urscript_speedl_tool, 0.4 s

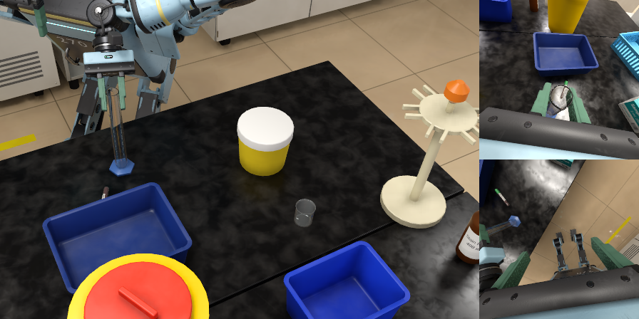R -463 753 1143, 0 100 0, -96 0 28, 110. L -246 880 1026, 14 64 -75, -98 0 -18, 30. Camera 1101, 3 71 70, 100 -5 0

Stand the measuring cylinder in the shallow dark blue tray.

speedl(in_tool([0.000, 0.000, 0.000, 0.00, 0.00, 0.00]), a=5) # right
rq_move(0) # right
speedl(in_tool([0.043, 0.002, -0.026, -0.09, 0.00, 0.05]), a=5) # left
rq_move(200) # left
